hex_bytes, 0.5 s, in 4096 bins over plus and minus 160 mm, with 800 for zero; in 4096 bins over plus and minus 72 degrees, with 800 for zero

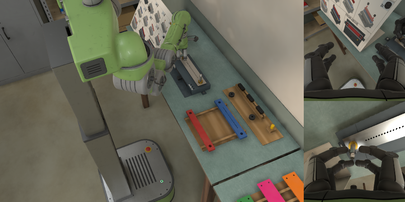R 79 1088 1173, 0 100 0, 1 0 -100, 22, tips 18 -21 131, 18 17 131, -18 9 128, -18 -9 128. L -127 1044 1160, 25 62 75, 95 0 -32, 101, tips 18 59 146, 18 -58 147, -18 -58 146, -18 59 147. Base. Camera 1999, -6 78 62, 100 8 0

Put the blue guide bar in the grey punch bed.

95DB3145E8398879179F48007738028008AA8018009098248006FE81C8017FE803800800800328800800800800800800800800800800800800800800800
